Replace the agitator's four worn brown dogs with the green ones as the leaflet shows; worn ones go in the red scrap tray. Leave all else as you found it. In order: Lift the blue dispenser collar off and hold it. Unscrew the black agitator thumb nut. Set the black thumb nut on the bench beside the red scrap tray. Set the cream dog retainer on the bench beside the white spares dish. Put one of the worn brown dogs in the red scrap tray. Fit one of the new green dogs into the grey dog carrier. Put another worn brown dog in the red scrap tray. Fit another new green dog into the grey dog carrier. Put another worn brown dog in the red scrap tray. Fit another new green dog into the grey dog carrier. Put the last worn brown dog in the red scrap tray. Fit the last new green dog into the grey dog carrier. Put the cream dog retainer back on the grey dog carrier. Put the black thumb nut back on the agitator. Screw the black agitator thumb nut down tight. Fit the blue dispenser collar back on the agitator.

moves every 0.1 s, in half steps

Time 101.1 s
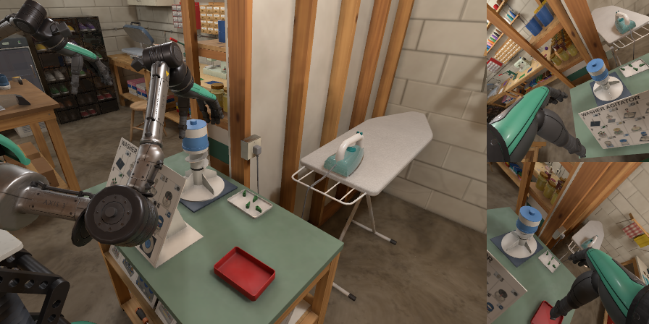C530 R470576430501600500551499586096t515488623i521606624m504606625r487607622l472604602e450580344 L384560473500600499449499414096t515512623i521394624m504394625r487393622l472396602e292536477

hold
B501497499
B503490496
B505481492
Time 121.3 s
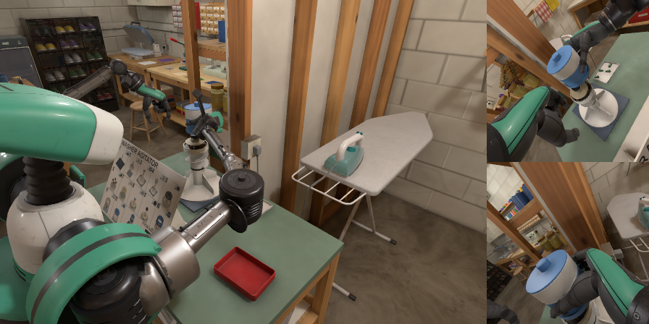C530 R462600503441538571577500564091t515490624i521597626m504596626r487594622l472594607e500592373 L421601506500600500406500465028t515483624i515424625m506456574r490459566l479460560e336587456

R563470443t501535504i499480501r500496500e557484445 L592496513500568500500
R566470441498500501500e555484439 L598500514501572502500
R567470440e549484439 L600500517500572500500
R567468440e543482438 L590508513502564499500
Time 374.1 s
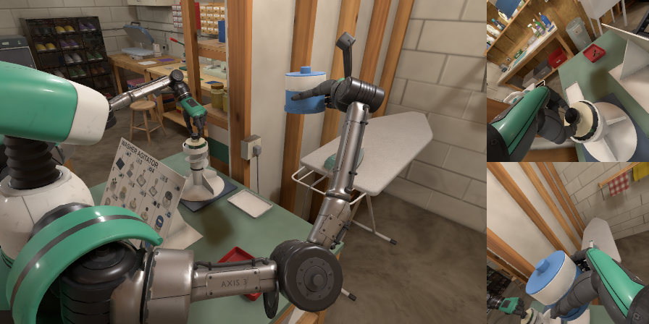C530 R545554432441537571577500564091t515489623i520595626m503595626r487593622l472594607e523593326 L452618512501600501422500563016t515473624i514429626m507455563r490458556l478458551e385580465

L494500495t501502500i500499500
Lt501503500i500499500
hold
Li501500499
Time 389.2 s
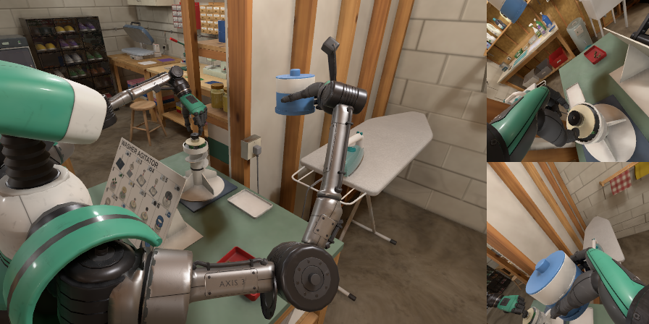C530 R538557438441537571577500564091t515489623i520595626m503595626r487593622l472594607e523595327 L452614511500600500422500562028t516483624i515424625m506457574r490460566l479461560e386579465

R441532551 L482468499
R435534556 L461470501
R430534557 L435476503e438490507
R430534557 L415484503
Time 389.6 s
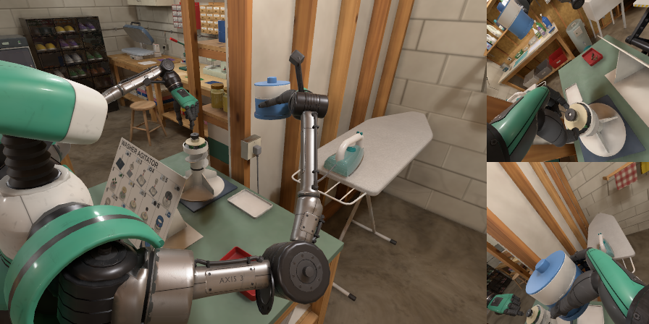C530 R526564448441537571577500564091t515489623i520595626m503595626r487593622l472594607e521600332 L445608512500600501422500562028t516483624i515424625m506457574r490460566l479461560e378576466

R433536557 L404486505
R433536557 L402488503
R433536557 L410488503
R435534556e485508536 L417488502
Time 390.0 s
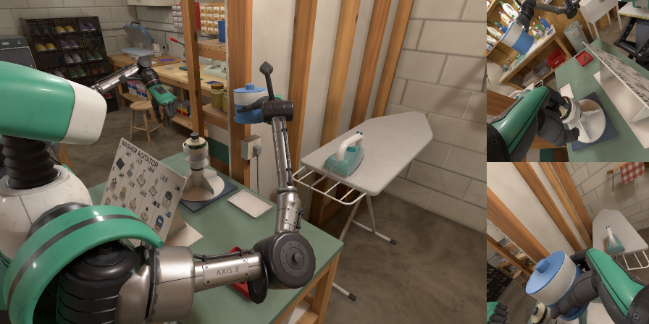C530 R509573463440537571577500564091t515489623i520595626m503595626r487593622l472594607e517603340 L422606512501600501422500562028t516483624i515424625m506457574r490460566l479461560e361577465

R435534556 L432490503498500501500
R435536556 L446492501
R433536557 L461494501
R435536556 L474496502
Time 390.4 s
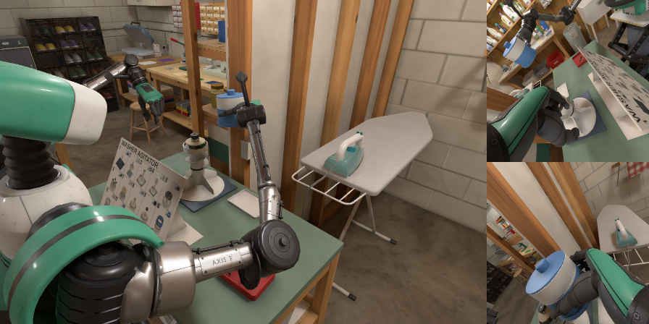C530 R494581475440537571577500564091t515489623i520595626m503595626r487593622l472594607e512606350 L411604513500600500422500562028t516483624i515424625m506457574r490460566l479461560e353578463

R435536556 L487498500
R435536556
R435534556e463502547
R435534556
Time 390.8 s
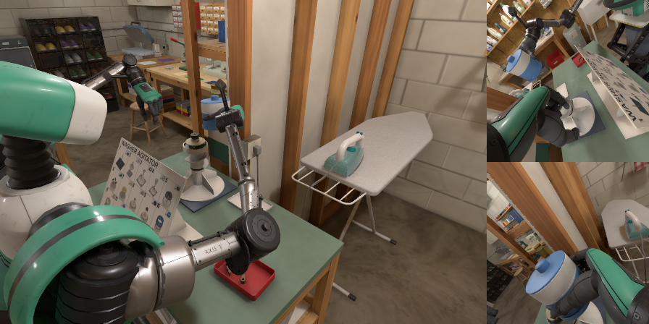C530 R480589488440537571577500564091t515489623i520595626m503595626r487593622l472594607e504608360 L410604512500600500422500562028t516483624i515424625m506457574r490460566l479461560e353578463

R435532556
R433534557e451500549
R435534556e461480544
R438534554e467466539
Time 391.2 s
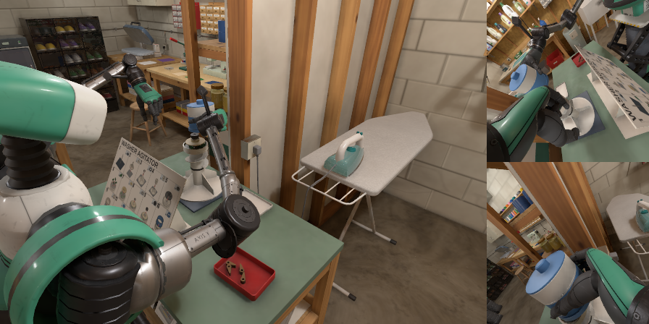C530 R465597500440537571576500565091t515489623i520595626m503595626r487593622l472594607e495607370 L410604513500600500422500562028t516483624i515424625m506457574r490460566l479461560e353578463

R447528547e470458537
R459524538499502498500e471462532
R472516526e477472522 L499498498
R482510516e484484515
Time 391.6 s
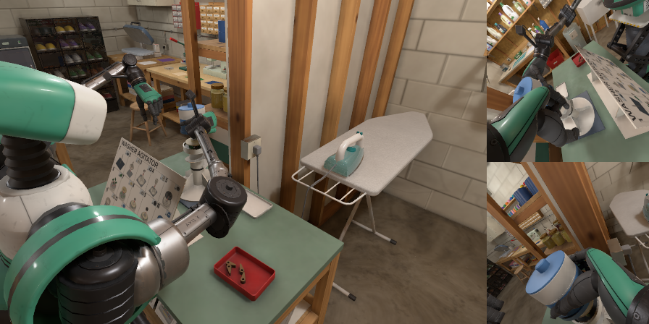C530 R456602508440538571577500564091t515489623i520595626m503595626r487593622l472594607e488599377 L410604513500600500422500562028t516483624i515424625m506457574r490460566l479461560e353578463

R493502508e490492507
R498498501e497498502
Re500498500
hold
hold
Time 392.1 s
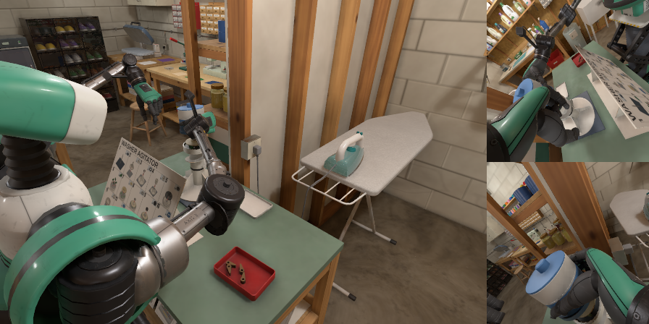C530 R455603509441538571577500564091t515489623i520595626m503595626r487593622l472594607e487598378 L410604512500600500422500562028t516483624i515424625m506457574r490460566l479461560e353578463

hold
hold
R502514499507500502500e505508496
R503528498511500504500e508518491
R505536496512500506500e507524490
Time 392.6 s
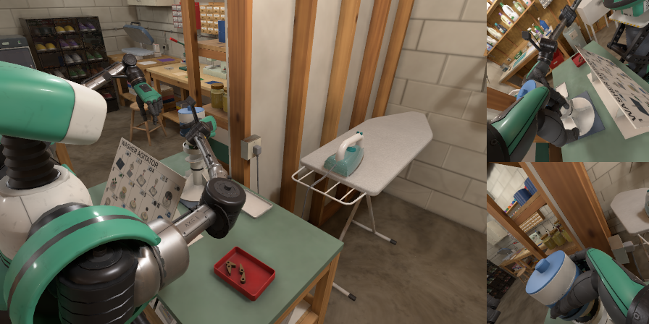C530 R455606509440533573577498564091t515489623i520595626m503595626r487593622l472594607e488600377 L410604512500600500422500562028t516483624i515424625m506457574r490460566l479461560e353578463

R505536496513500508500e504528492
R506532498512500506500e498532491
R503526498509500506500e495530494
R502512499e495518496
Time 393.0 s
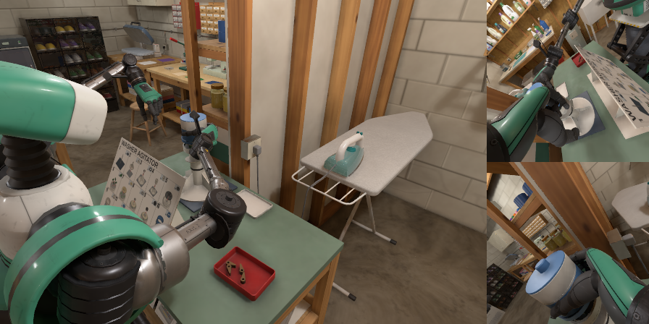C530 R456612508439525575577497564091t515489623i520595626m503595626r487593622l472594607e488606375 L410604512500600500422500562028t516483624i515424625m506457574r490460566l479461560e353578463

Re499506498
hold
hold
R499498498
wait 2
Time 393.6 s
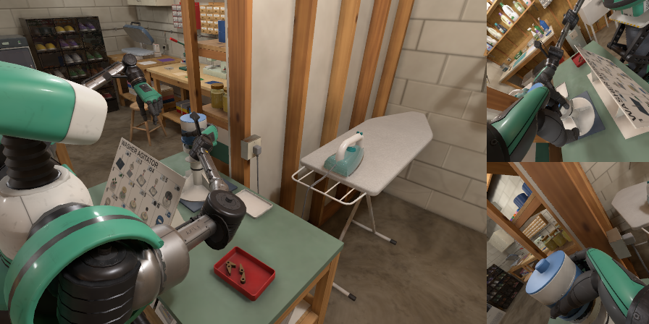C530 R456613508438525575577497564091t515489623i520595626m503595626r487593622l472594607e488607375 L410604512500600500422500562028t516483624i515424625m506457574r490460566l479461560e353578463

R500506500502500499500
R500512497e500504500
R500514497e502500499
R502512499e500498500
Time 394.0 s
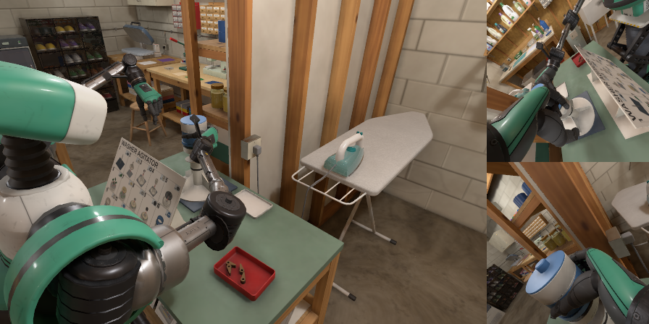C530 R456615508439525575577496564091t515489623i520595626m503595626r487593622l472594607e488608375 L410604512500600500422500562028t516483624i515424625m506457574r490460566l479461560e353578463

R500514500
R499512498e500500500
R499512498e503498500
R502510499e501500502
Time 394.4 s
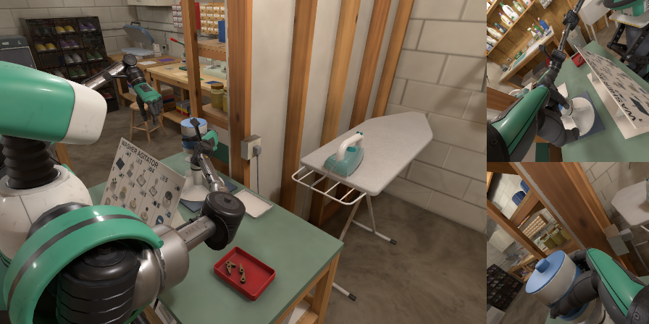C530 R456618508438524575577496564091t516489624i520595626m503595626r487593622l472594607e487608375 L410604512500600500422500562028t516483624i515424625m506457574r490460566l479461560e353578463

R502508499e498502501
Re498502501
hold
Rt496535504m502488500r500496501
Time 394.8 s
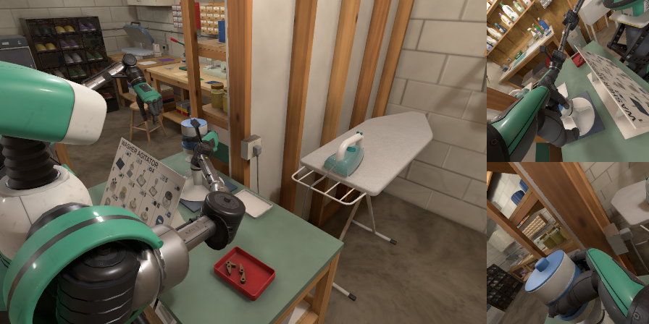C530 R456619508438524575577496564091t518489624i520596626m503595626r487592622l472594607e488607375 L410604512500600500422500562028t516483624i515424625m506457574r490460566l479461560e353578463

hold
R500504500
R500510500
R500518500
R500524500t494534503i500480501m501488499r500497500
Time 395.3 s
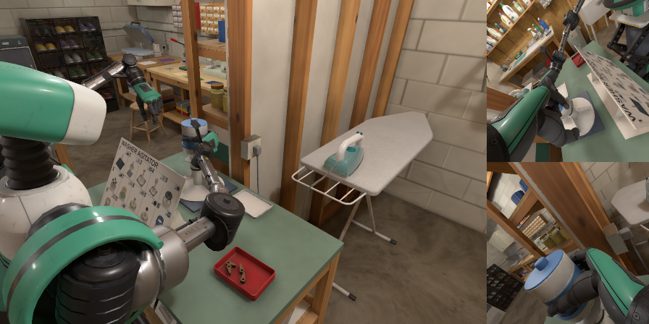C530 R456620508438524575577496564091t521490624i521596626m505595627r488592622l472594607e487608375 L410604512500600500422500562028t516483624i515424625m506457574r490460566l479461560e353578463

R500528503
R500532503t495542502i499482501m499490498
R501534502
hold
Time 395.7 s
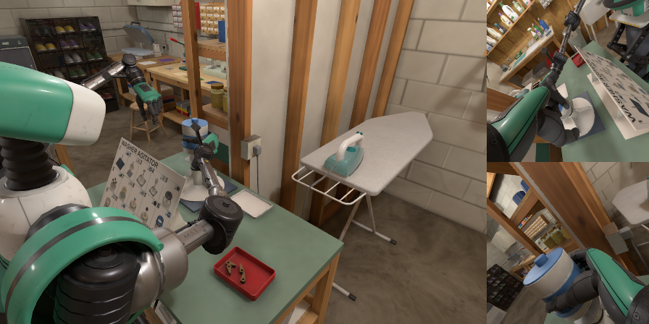C530 R456621508438523575576495565090t526493625i523599625m506597625r490594622l472594607e486610375 L410604512500600500422500562028t516483624i515424625m506457574r490460566l479461560e353578463

R501530504
hold
R502526503
R502520503
